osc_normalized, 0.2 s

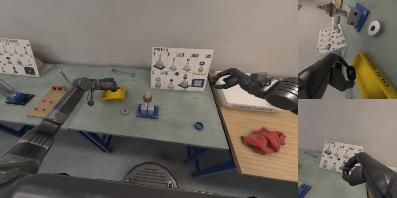R 472 -255 291, 30 53 -80, 95 -10 29, 11, tips 15 33 124, 24 57 125, 6 61 125, -10 43 56, -22 42 51. L 581 304 97, 64 14 -75, -22 98 0, 28, tips 15 -17 124, 16 -76 125, 6 -44 63, -10 -42 56, -22 -41 51. Base. Head 6 50. Camera 75 7 639, 62 6 -78, 10 -100 0

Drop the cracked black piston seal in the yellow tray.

[0.001, 0.002, 0.000, 0.000, 0.000, 0.000, 1.00, -0.007, 0.007, 0.000, 0.001, 0.007, 0.005, 0.000, 0.000, 0.000, 0.000, 0.000, 0.000, 0.000, 0.000, 0.000, 0.043, 0.095, -0.077, -0.002, -0.005, 0.035, 0.73, 0.000, 0.000, 0.000, 0.000, 0.000, 0.000, 0.000, 0.000, 0.000, 0.000, 0.000, 0.000, 0.000, 0.000, 0.000, 0.000, 0.000, 0.000, 0.000, 0.000]
